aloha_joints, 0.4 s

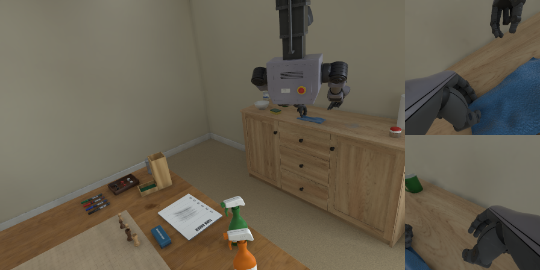R joints 47 -3 41 21 -58 16, 710 -147 928, -10 54 -84, 97 -13 -20, 34, tips 15 23 124, 23 71 125, 5 71 126, -11 40 66, -27 38 60. L joints 41 -15 40 2 -45 -13, 676 58 865, -1 -9 -100, -94 34 -2, 21, tips 15 -30 123, 22 -64 124, 5 -68 124, -11 -40 64, -27 -38 58. Torso joints 552. Base. Camera -1592 -294 1737, 78 49 -39, 47 -87 -16
[0.715, -0.265, 0.691, 0.027, -0.784, -0.227, 0.22, 0.015, -0.030, 0.123, 0.022, -0.064, 0.124, 0.005, -0.068, 0.124, -0.011, -0.040, 0.064, -0.027, -0.038, 0.058, 0.829, -0.050, 0.723, 0.373, -1.006, 0.284, 0.35, 0.015, 0.023, 0.124, 0.023, 0.071, 0.125, 0.005, 0.071, 0.126, -0.011, 0.040, 0.066, -0.027, 0.038, 0.060, 0.552, 0.000, 0.000, 0.000]

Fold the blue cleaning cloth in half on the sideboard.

[0.714, -0.263, 0.687, 0.029, -0.778, -0.228, 0.06, 0.016, -0.039, 0.122, 0.022, -0.059, 0.124, 0.005, -0.062, 0.123, -0.011, -0.040, 0.060, -0.027, -0.038, 0.054, 0.828, -0.050, 0.724, 0.373, -1.007, 0.285, 0.35, 0.015, 0.022, 0.124, 0.022, 0.071, 0.125, 0.005, 0.071, 0.126, -0.011, 0.040, 0.066, -0.027, 0.038, 0.060, 0.552, 0.000, 0.000, 0.000]
